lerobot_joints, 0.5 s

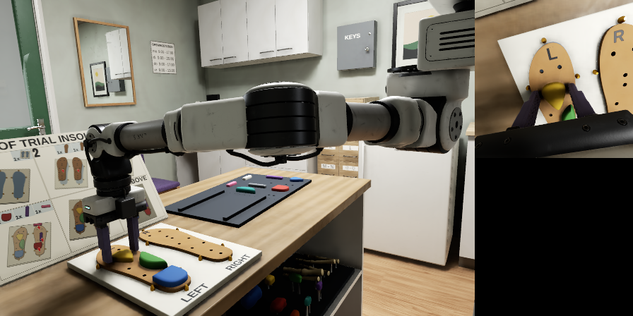R joints -77 96 98 78 83 84 -1, 713 374 39, 0 1 -100, 1 -100 -1, 51. Torso joints 604. Base. Camera 137 709 327, 61 -77 -18, -79 -61 -5
{"j1.pos": -76.9, "j2.pos": 96.1, "j3.pos": 97.8, "j4.pos": 78.3, "j5.pos": 82.8, "j6.pos": 83.8, "j7.pos": -1.1, "grip.pos": 46, "t1.pos": 604.0, "forward.pos": 0.0, "left.pos": 0.0, "turn_left.pos": 0.0}

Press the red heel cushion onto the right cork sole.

{"j1.pos": -76.9, "j2.pos": 99.6, "j3.pos": 95.6, "j4.pos": 89.5, "j5.pos": 80.7, "j6.pos": 84.9, "j7.pos": -12.7, "grip.pos": 46, "t1.pos": 604.0, "forward.pos": -0.1, "left.pos": 0.0, "turn_left.pos": 0.0}
